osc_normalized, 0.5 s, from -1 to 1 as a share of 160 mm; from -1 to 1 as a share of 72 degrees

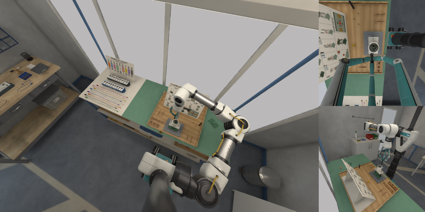R 425 52 296, 0 -1 -100, -87 49 0, 8, tips 0 -9 199, 9 6 199, -10 6 199. Base. Camera 37 22 1136, 43 20 -88, 42 -91 0

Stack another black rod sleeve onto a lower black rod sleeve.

[-0.028, 0.063, -0.077, 0.000, 0.001, -0.004, 1.00, 0.000, 0.000, 0.000, 0.000, 0.000, 0.000, 0.000, 0.000, 0.000, 0.000, 0.000, 0.000]
